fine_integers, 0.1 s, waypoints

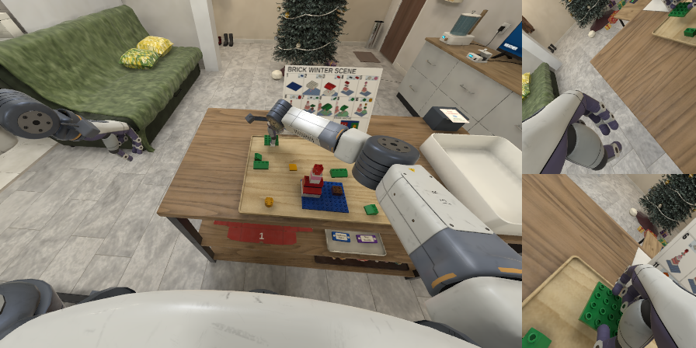R 734 14 850, 0 0 -100, 100 10 0, 30, tips 16 16 108, 16 77 108, 6 45 63, -10 42 56, -22 42 51. L 469 430 990, 0 0 -100, -99 17 0, 16, tips 15 -31 124, 24 -62 126, 6 -62 125, -10 -40 66, -22 -39 60. Base. Head 5 51. Camera 125 8 1365, 62 5 -78, 9 -100 0
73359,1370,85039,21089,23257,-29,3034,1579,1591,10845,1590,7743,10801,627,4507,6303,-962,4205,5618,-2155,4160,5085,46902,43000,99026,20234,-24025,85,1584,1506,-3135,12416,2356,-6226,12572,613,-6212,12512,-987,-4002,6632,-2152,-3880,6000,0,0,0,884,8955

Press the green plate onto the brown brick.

72307,-4081,85376,20990,23433,30,1510,1599,2148,10736,1627,7285,10693,629,4512,6299,-1010,4158,5671,-2118,4162,5073,46862,42929,99040,20239,-24030,64,1577,1539,-3170,12449,2358,-6221,12574,614,-6289,12574,-996,-3990,6610,-2144,-3942,5967,1,-9,-4,926,8956
